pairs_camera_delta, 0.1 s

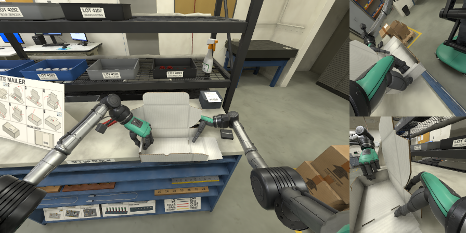R 60 74 671, -72 69 12, -62 -71 33, 73, tips 20 -10 124, 20 48 120, 6 107 125, -10 40 66, -22 39 60. L -139 125 582, -6 77 63, -99 -14 8, 3, tips 16 -39 123, 23 -59 125, 5 -56 123, -10 -42 57, -21 -41 52. Base. Head -8 36. Camera 709, 1 -78 -63

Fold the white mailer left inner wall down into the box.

R: position x=-1 y=+9 z=+4 rotation rx=+0.6 ry=-0.1 rz=+0.8 grip=+1 thumb thumb_x=-10 thumb_y=-1 thumb_z=-1 index index_x=+0 index_y=-4 index_z=-1 middle middle_x=+0 middle_y=+1 middle_z=+0 ring ring_x=+0 ring_y=+0 ring_z=+0 little little_x=+0 little_y=+0 little_z=+0 | L: position x=+3 y=+0 z=+2 rotation rx=+0.0 ry=+0.2 rz=+0.0 grip=-3 thumb thumb_x=+3 thumb_y=-33 thumb_z=-18 index index_x=-2 index_y=+16 index_z=-7 middle middle_x=+0 middle_y=+10 middle_z=-5 ring ring_x=+0 ring_y=+0 ring_z=+0 little little_x=+0 little_y=+0 little_z=+0
